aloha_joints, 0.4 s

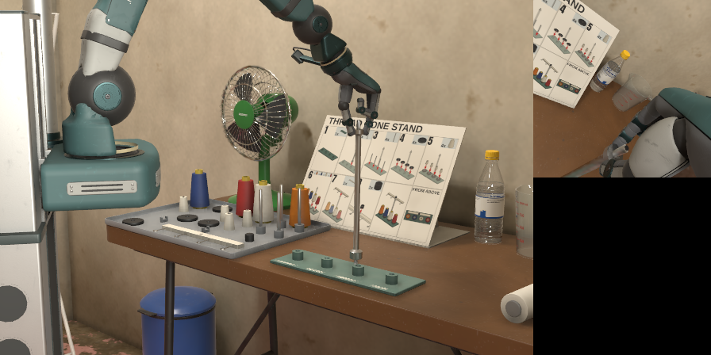R joints -12 13 119 12 0, 561 119 1037, 0 0 -100, 98 20 0, 8, tips 16 30 124, 16 61 126, 7 45 62. Torso joints 643. Base. Camera 114 -1384 1233, 17 97 -19, 99 -17 0
[-0.203, 0.218, 2.069, 0.210, -0.003, 0.08, 0.016, 0.030, 0.124, 0.016, 0.061, 0.126, 0.007, 0.045, 0.062, 0.643, 0.000, 0.000, 0.000]

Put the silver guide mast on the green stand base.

[-0.201, 0.231, 2.075, 0.191, -0.005, 0.00, 0.018, 0.049, 0.118, 0.019, 0.044, 0.119, 0.007, 0.045, 0.062, 0.643, 0.000, 0.000, -0.001]
